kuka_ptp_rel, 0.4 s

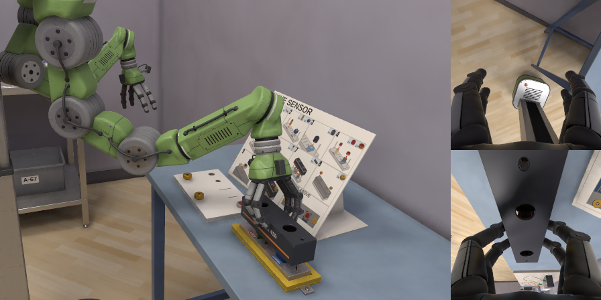R joints 35 2 49 72 107 140 85, 436 -543 94, -1 -37 -93, 100 -4 1, 51, tips 19 -33 146, 18 34 146, -18 34 146, -18 -33 146. L joints 31 -37 84 76 125 156 -164, 407 336 107, 19 -10 -98, 28 -95 15, 126, tips 18 74 147, 18 -74 147, -18 -74 147, -18 74 147. Torso joints 735. Base. Camera -91 -1220 598, 46 80 -38, 88 -47 6

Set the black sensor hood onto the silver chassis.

R: PTP_REL {A1 -0.06, A2 0.36, A3 -0.50, A4 -0.31, A5 0.28, A6 -0.42, A7 0.46}
R: GRIP(36.8)
L: PTP_REL {A1 -0.04, A2 0.09, A3 -0.04, A4 -0.06, A5 -0.01, A6 -0.01, A7 0.04}
